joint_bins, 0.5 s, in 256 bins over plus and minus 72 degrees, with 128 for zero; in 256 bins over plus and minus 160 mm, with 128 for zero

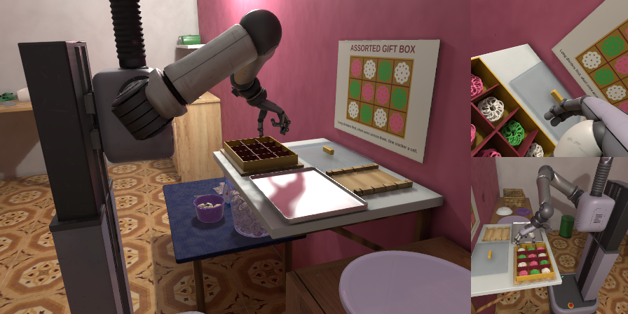R joints 121 4 67 107 77 67 -76, 437 135 98, 0 1 -100, 100 6 0, 59, tips 13 4 105, 20 75 105, 5 76 105, -8 34 56. Torso joints 700. Base. Camera 102 -879 382, 20 93 -32, 97 -22 -4

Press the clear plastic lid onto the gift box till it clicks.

114 124 121 89 130 115 97 115 128 137 128 128 120 128 128 122 128 128 128 126 128 128 128 128
